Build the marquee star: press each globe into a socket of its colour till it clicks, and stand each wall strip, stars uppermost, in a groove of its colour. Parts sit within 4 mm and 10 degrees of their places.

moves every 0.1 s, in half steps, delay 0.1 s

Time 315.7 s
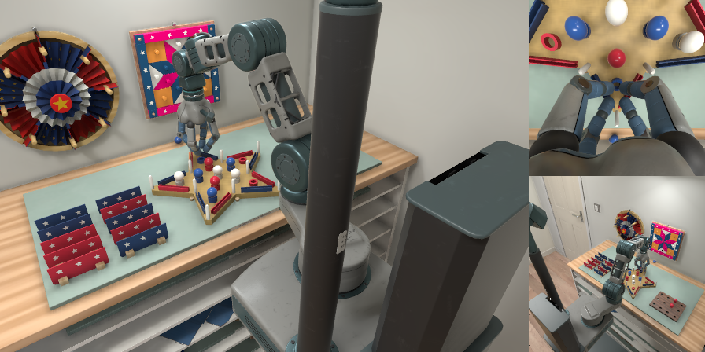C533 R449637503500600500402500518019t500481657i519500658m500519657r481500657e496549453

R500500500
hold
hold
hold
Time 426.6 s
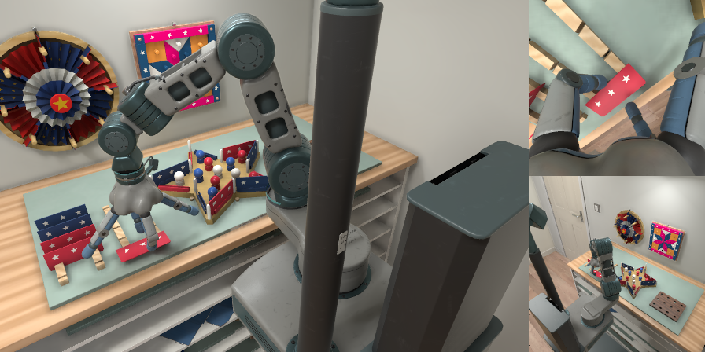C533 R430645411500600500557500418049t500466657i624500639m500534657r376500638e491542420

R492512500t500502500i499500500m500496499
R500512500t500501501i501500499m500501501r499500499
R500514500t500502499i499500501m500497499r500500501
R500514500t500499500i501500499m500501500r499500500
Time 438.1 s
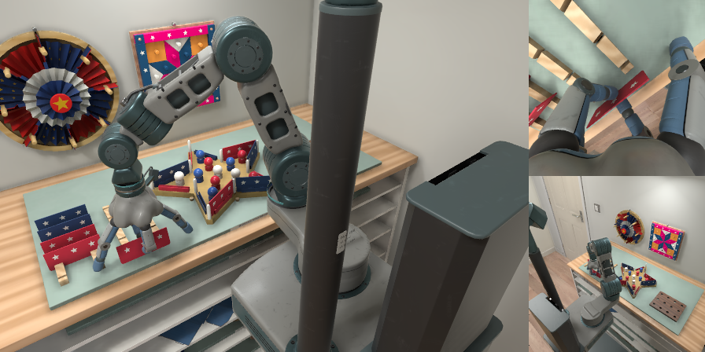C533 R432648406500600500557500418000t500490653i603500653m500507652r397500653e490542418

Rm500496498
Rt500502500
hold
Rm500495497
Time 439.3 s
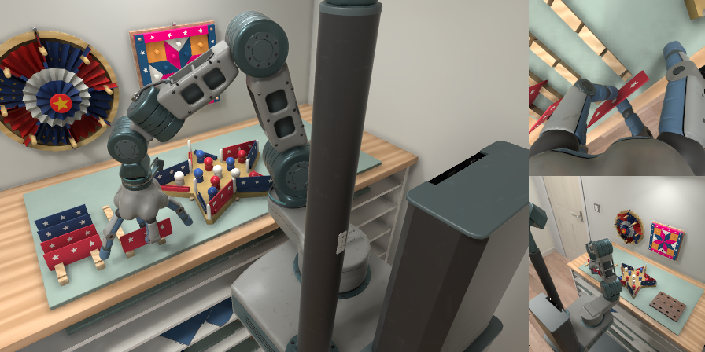C533 R433644411493599509557511418000t500490654i597500656m500507652r403500656e497540418

R500506508
R501504501
R500502500m500494497
Rt500504498
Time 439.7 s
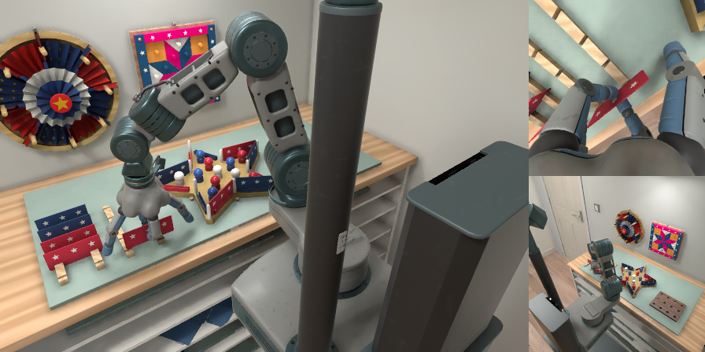C533 R433646414493599510556513418000t500490654i597500656m500507653r403500656e496541419

hold
hold
R500506500
R500512500
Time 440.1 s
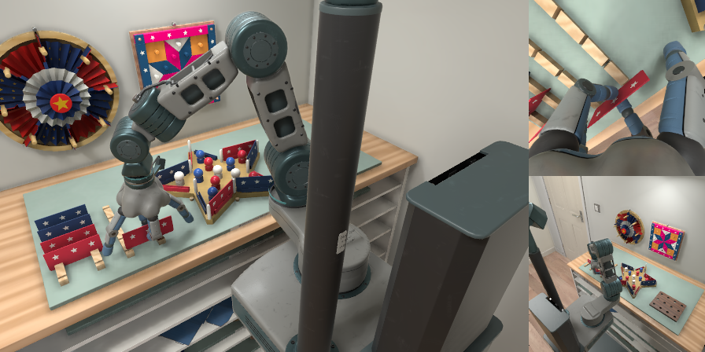C533 R433646414492599510556513418000t500490654i597500656m500507653r403500656e496541419

R500518500
R500518500
R500512500m500494496
hold
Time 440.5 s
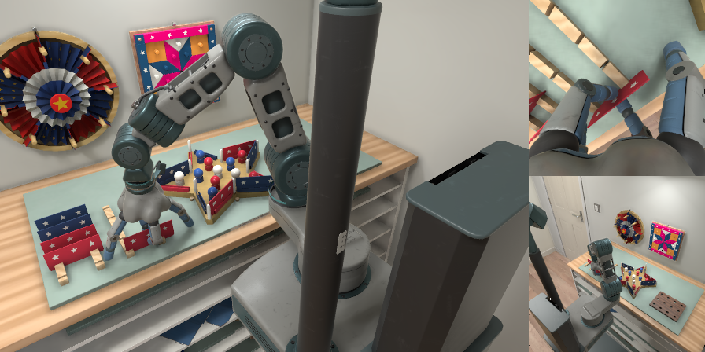C533 R433649414493599510556513418000t500490654i597500656m500507653r403500656e494541418

hold
Rt500503499m500495498
Rt500501499m500498499
R501498501t500499500m500501500
R501494501499500499500
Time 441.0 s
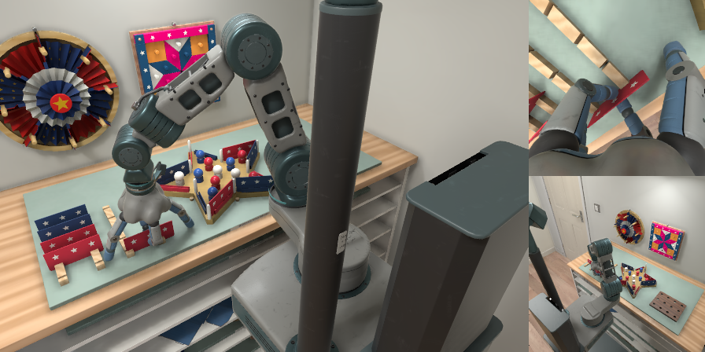C533 R433649414492599510556513418000t500489654i597500656m500507653r403500656e494541418

R501490501494500497500
R502482504490500493500
R503474508489500492500
R506474508489500492500
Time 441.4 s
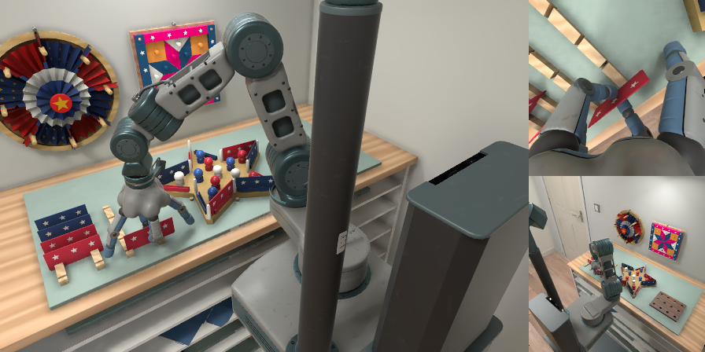C533 R433647415496600505557507418001t500489654i597500656m500508653r403500656e495541420

R507478507490500493500
R504486504
hold
hold
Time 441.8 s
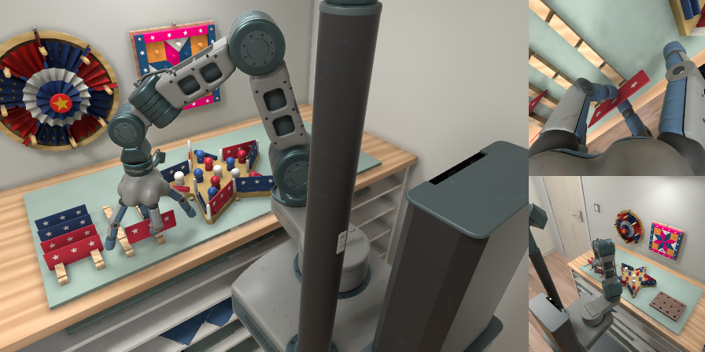C533 R434643416500600500557500418001t500489654i597500656m500508653r403500656e496541422

Rm500499499
hold
R499502499504500501500t500494503i527500482m500508504r473500482
R497506494511500508500t500498501i525500484m500503502r475500483
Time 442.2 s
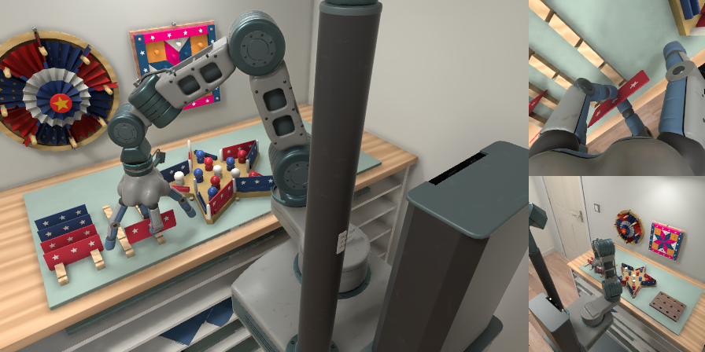C533 R434643416500600500557501418001t500488654i598500655m500508653r402500656e496541422

R496510490514500511500t500502499i515500491m500497499r485500490
R493512490513500510500t500507497i496500503m500490495r504500503
R493512493509500505500t500501502i505500496m500501503r495500496
Rt500495503m500508504
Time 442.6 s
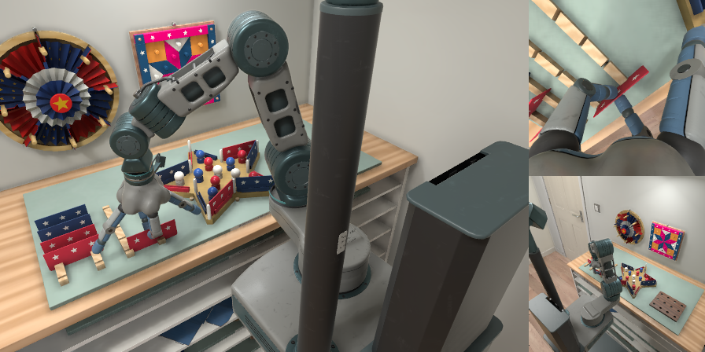C533 R433645414493599509556511418000t500489654i616500645m500507653r384500645e497540419

R500502500501500501500t500498501i506500495m500503502r494500495
Rt500506497i499500501m500491496r502500502
Rt500510495i494500505m500485492r507500506
Rt500502501i502500498m500499502r498500498
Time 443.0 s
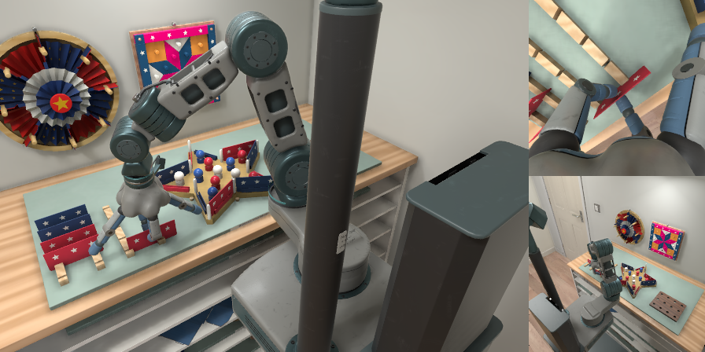C533 R433645414492599510556513418000t500489655i621500641m500508655r379500641e496541419

R500500500499500499500t500497501i503500497m500504502r496500497
R500500500490500493500t500499500i503500498m500501500r497500497
R499500501484500488500i499500501r501500501
R499500504487500490500t500497500i500500501m500505500r501500500
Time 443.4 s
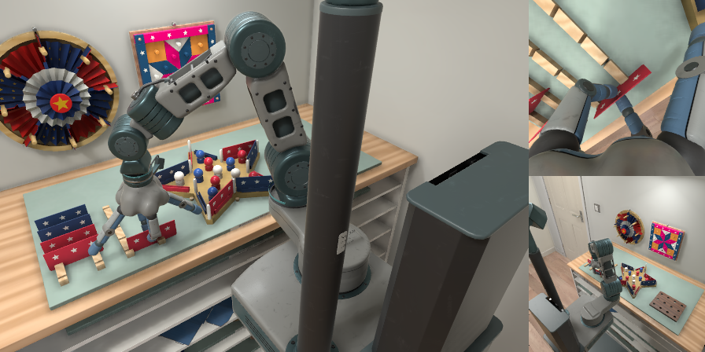C533 R433645414494600508556509418002t500488656i622500639m500510656r378500640e496541419

Rt500496501m500506501r499500499
Rt500496501i501500499m500506501
Rt500497501i502500498m500504501r498500498
Rt500497501m500503501r498500499
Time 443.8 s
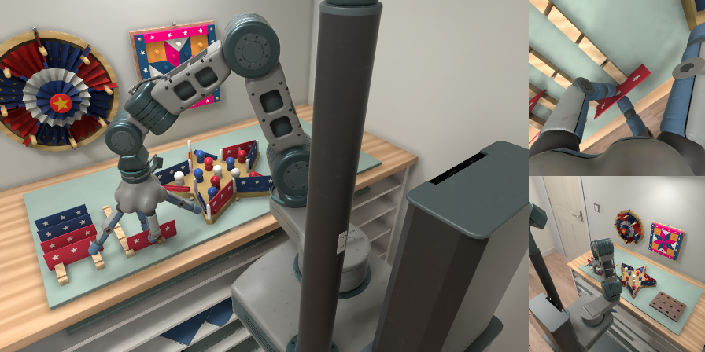C533 R433645414499600502557502418011t500485656i622500640m500515656r378500640e494541421

hold
Rm500502501r499500499
hold
R509494505499500499500
